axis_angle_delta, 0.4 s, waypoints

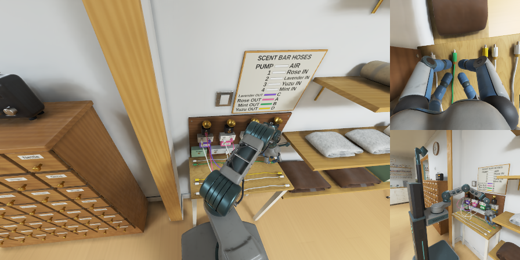R 523 -428 47, -2 -33 -95, -60 76 -25, 27, tips 0 -23 158, 23 0 158, 0 23 158, -23 0 157. Base. Camera 23 154 809, 75 -8 -66, -11 -99 0

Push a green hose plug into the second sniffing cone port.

position: 0.1 -0.4 -0.5; rotation: 0.98 0.10 -0.14 0.9; gripper: 2.7; index: 0.0 0.0 0.0; middle: 0.0 0.0 0.0; ring: -0.1 0.0 0.0
base: 0.0 0.0 0.0
